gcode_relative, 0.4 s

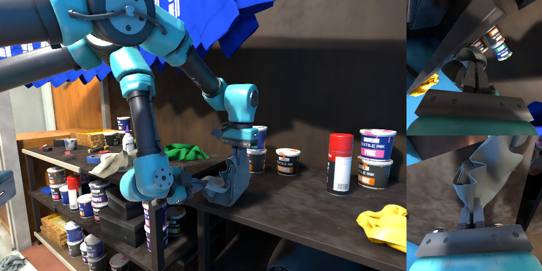R 779 17 829, -2 5 -100, -48 88 5, 3. L 656 60 752, 92 27 -28, 2 69 73, 3. Camera 437 -517 999, 38 91 -14, 92 -39 -2

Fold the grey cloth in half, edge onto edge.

T1 G91 G1 X16.7 Y-26.5 Z-30.1 A1.5 B-0.8 C1.7 S0.0
T2 G91 G1 X7.3 Y-8.5 Z-0.8 A13.0 B5.5 C-0.7 S0.4
